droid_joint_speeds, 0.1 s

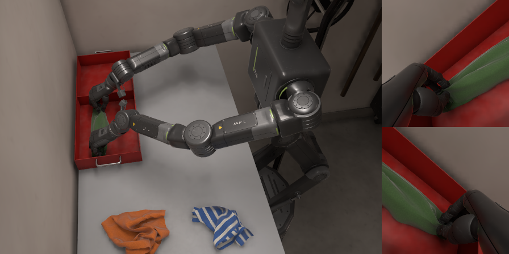R joints 58 27 -59 60 38 -48 29, 678 -223 34, 11 1 -99, 99 6 11, 0, tips 15 38 125, 21 52 126, 1 51 125, -13 47 122, -28 49 109. L joints 72 -2 -88 40 40 -46 56, 679 -20 33, 12 -1 -99, -99 8 -12, 0, tips 16 -53 119, 24 -61 127, 3 -56 125, -13 -52 122, -28 -53 109. Torso joints 360. Base. Camera 488 869 1234, -12 -61 -79, -98 18 0

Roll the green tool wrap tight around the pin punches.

[0.00, 0.00, 0.00, -0.01, 0.00, 0.00, 0.00, 1.00, 0.000, 0.000, 0.000, 0.000, 0.000, 0.000, 0.000, 0.000, 0.000, 0.000, 0.000, 0.000, 0.000, 0.000, 0.000, 0.00, 0.00, 0.00, -0.01, 0.00, 0.00, 0.00, 1.00, 0.000, 0.000, 0.000, 0.000, 0.000, 0.000, 0.000, 0.000, 0.000, 0.000, 0.000, 0.000, 0.000, 0.000, 0.000, 0.000, 0.000, 0.000, 0.00]
